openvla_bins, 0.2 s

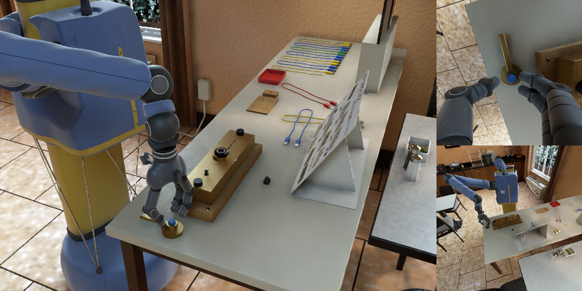R -128 178 1148, 1 85 52, 67 -39 63, 38, tips 0 -31 177, 15 30 178, -15 30 178. Base. Camera 816, -1 -85 -52

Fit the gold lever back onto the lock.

129 137 134 128 128 128 61 128 129 128 128 127 128 128 127 128 128 128 128
